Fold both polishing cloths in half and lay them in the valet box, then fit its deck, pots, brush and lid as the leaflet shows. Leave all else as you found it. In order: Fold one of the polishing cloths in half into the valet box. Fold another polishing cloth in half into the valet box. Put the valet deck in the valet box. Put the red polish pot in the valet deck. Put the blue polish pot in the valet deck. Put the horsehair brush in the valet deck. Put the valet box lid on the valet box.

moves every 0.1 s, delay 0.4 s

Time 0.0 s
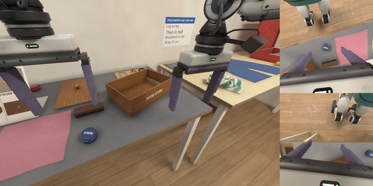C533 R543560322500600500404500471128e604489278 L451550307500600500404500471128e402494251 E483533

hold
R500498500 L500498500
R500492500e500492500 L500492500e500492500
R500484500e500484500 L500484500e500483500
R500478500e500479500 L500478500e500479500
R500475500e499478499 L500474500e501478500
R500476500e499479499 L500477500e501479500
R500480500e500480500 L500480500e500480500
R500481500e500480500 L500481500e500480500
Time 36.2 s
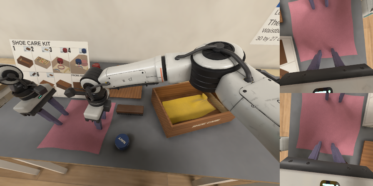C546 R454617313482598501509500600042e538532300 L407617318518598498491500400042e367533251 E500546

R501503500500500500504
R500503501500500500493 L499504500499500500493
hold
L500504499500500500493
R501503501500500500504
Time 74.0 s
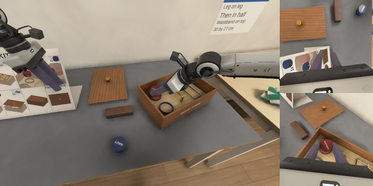C546 R519598348451579538561499579054e611522283 L411581337517598504525500403030e375523264 E500546

hold
hold
R501504499499500499518
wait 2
R501504499500500500500
hold
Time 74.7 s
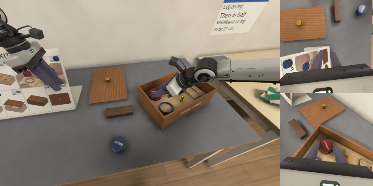C546 R518602349451578539561499579054e611524284 L411581337517598504525500403030e375523264 E500546

hold
hold
hold
R500488500
R500476500
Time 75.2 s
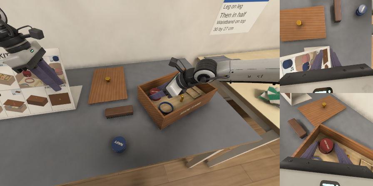C546 R519603348451578538561500579072e611524284 L411581337517598504525500403030e375523264 E500546

R498462498500500499500
R495454493499499497500e499476494
R486459480497497494500e489470499
R477472467495496490500
R472490459494495487500
R470504455494494486500
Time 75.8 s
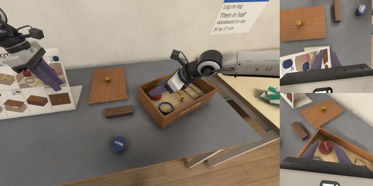C546 R518593348452579538561499579072e612520282 L411581337517598504525500403030e375523264 E500546

R469511453493493487500
R469512453492493487500
R469512453492493487500e448484514
R469512454492493487500
R469512454492493488500
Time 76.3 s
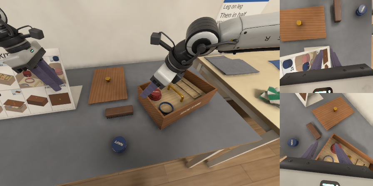C546 R507581330465589528554495584072e599505286 L411581337517598504525500403030e375523264 E500546

R470513454491493488500
R472517457492493489500
R475521462493494491500
R484524476495497495500
R494523490498499498500
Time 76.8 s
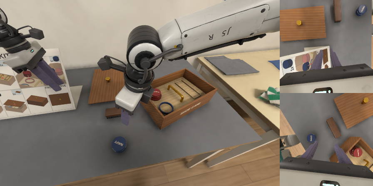C546 R492587307484598513543495590072e571499293 L411582337517598504525500403030e375523264 E500546

R499515498
hold
hold
hold
R501509500
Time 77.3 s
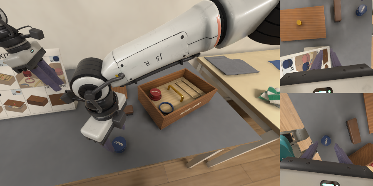C546 R480599288501600500534500594072e549504295 L411582337517598504525500403030e375523264 E500546

R501519500499499501500
R500526499
R499527500
R500522500e492507501
R500514500e495503500
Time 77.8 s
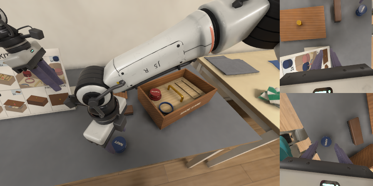C546 R480603288500600500533500594072e548505296 L411582337517598504525500403030e375523264 E500546

R500506500
hold
hold
R500500500500500500460
R500500500500500500460
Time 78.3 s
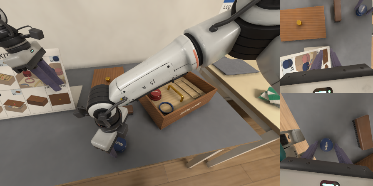C546 R480614288500600499533501595072e545511297 L411582337517598504525500403030e375523264 E500546

R500500500500500500460
hold
R500499500500500500460
R500500500500500500490
R500498501500500500490
R501488501500501500490
R503475502500502500500
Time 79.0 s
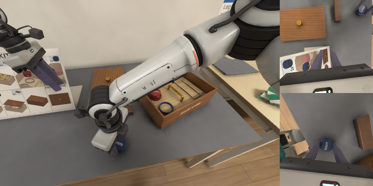C546 R480615288500600499533501595054e545511297 L411581337517598504525500403030e375523264 E500546

R511463508500506500500
R521455516500510500500
R531458523500513500500
R538465528500514499500
R542473532500511499500
R545479534500507499500
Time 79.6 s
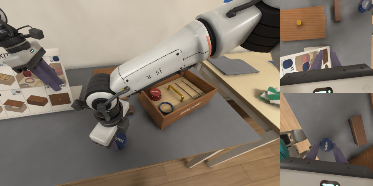C546 R482605290499600500537500593054e550506296 L411581337517598504525500403030e375523264 E500546

R546483535500505499500
R546484534500503499500e537500490
R547486535500503499500e533501489
R546491534500503499500e530505491
R540509530500502500500e524512496
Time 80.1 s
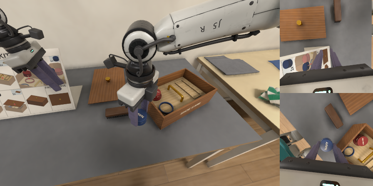C546 R502587305499600500555501583054e574499292 L411581337517598504525500403030e375523264 E500546

R532527524500502500500
R519533515
R507528506501500499500
R501516501
hold
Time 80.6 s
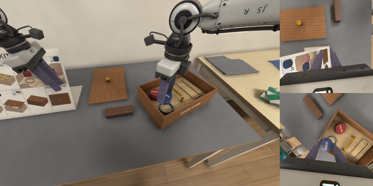C546 R527583324499600499560501580054e592502288 L411582337517598504525500403030e375523264 E500546

hold
hold
R498506499
R498513498
R499516499
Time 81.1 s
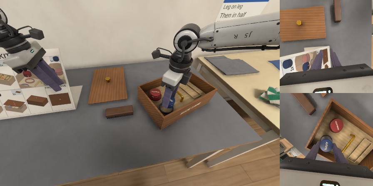C546 R532594328500600500561500580054e594508290 L411582337517598504525500403030e375523264 E500546

R500516500
R500513500
R500510499
R499505500500500501500
hold
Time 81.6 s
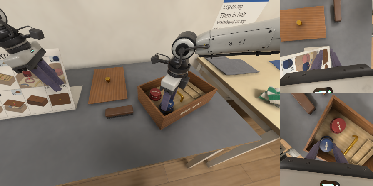C546 R531600327500600500561500580054e594510291 L411582337517598504525500403030e375523264 E500546

hold
R500502500500500500518
hold
hold
hold
hold
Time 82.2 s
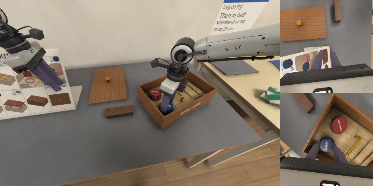C546 R531603327500600499561501579054e593512292 L411582337517598504525500403030e375523264 E500546

hold
R500486500500500500490
R499471500
R493456500500497500500e496479493
R485450500500493500500e488477495
R466462500500486500500e473484505
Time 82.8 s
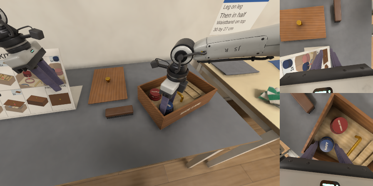C546 R531604327499600499561501579072e594512292 L411582337517598504525500403030e375523264 E500546

R449482501500479500500
R440501501500474499500
R438512500500473500500
R438516500500474500500
R439517501501474500500
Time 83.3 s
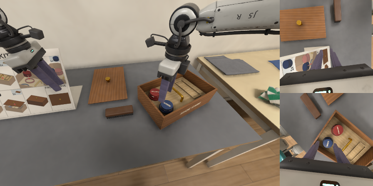C546 R524583327499600500551501586062e588503290 L411581337517598504525500403030e375523264 E500546

R441521501501475501500
R447525501501477501500
R465528501501485501500
R484528501501494501500e485514500
R497518501501498501500
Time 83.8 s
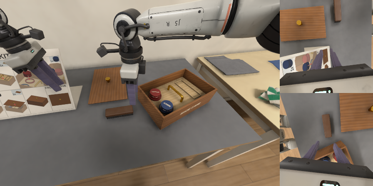C546 R490588327501600499504501600062e558510299 L411582337517598504525500403030e375523264 E500546

R500506501
hold
hold
R500510500500501500500
R500520500
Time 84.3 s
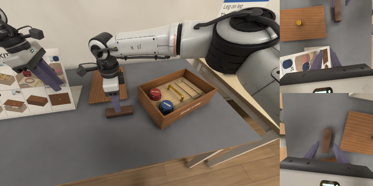C546 R474600327500600500480500598062e543519299 L411581337517598504525500403030e375523264 E500546

R500526500
R500526500
R500521500
R500514500
R500507501
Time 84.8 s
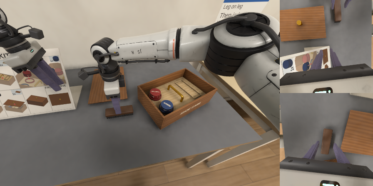C546 R474603327500600500481500598062e543521300 L411581337517598504525500403030e375523264 E500546

R500502500
hold
hold
R500500500500500500460
R500500500500500500460
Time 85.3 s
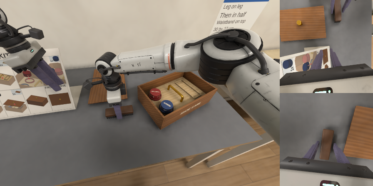C546 R474614327500600500481500598062e542527300 L411581337517598504525500403030e375523264 E500546

R500500500500500500460
R500500500500500500460
R500500500500500500460
R500500500500500500490
R500498500500500500490
R500489500500500500490
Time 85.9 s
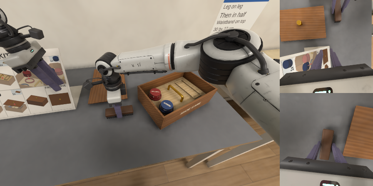C546 R474614327500600500481500598044e542527300 L411581337517598504525500403030e375523264 E500546

R500476500
R501461500
R502450501500501500500
R508446503500503500500
R517448506500506500500
R532460511499512500500
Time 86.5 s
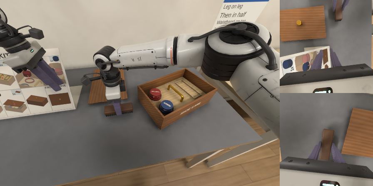C546 R474607327500600500481500598043e542524300 L411581337517598504525500403030e375523264 E500546

R544474516499517500500e534482498
R551487519499520500500
R554495519500521500500
R555498519500520499500
R554498519500520499500
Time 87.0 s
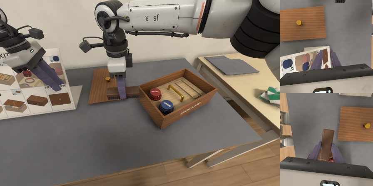C546 R485582331500600500495500600043e551511298 L411581337517598504525500403030e375523264 E500546

R554498519499521499500
R554498520500521500500
R554498520500521500500e528499492
R554498519500520499500e524499492
R554497519500520499500e521501493
